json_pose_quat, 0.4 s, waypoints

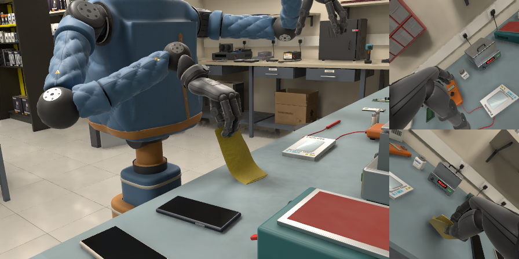R 494 -176 110, 20 -1 -98, 98 0 20, 4, tips 25 34 125, 24 52 122, 6 56 124, -13 57 121. L 546 189 328, 0 0 -100, -100 0 0, 96, tips 17 13 122, 29 -106 123, 6 -107 125, -18 -107 121. Camera 987 -849 330, -64 72 -25, 75 66 -4
{"right": {"position": [0.494, -0.176, 0.110], "rotation": [0.074, 0.704, 0.703, 0.069], "gripper": 0.004, "thumb": [0.025, 0.034, 0.125], "index": [0.024, 0.052, 0.122], "middle": [0.006, 0.056, 0.124], "ring": [-0.013, 0.057, 0.121]}, "left": {"position": [0.546, 0.189, 0.328], "rotation": [0.000, 0.707, -0.707, -0.001], "gripper": 0.096, "thumb": [0.017, 0.013, 0.122], "index": [0.029, -0.106, 0.123], "middle": [0.006, -0.107, 0.125], "ring": [-0.018, -0.107, 0.121]}}

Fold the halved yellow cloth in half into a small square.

{"right": {"position": [0.509, -0.174, 0.110], "rotation": [-0.076, 0.704, 0.702, -0.080], "gripper": 0.000, "thumb": [0.025, 0.038, 0.124], "index": [0.024, 0.048, 0.120], "ring": [-0.014, 0.057, 0.121]}, "left": {"position": [0.546, 0.190, 0.328]}}
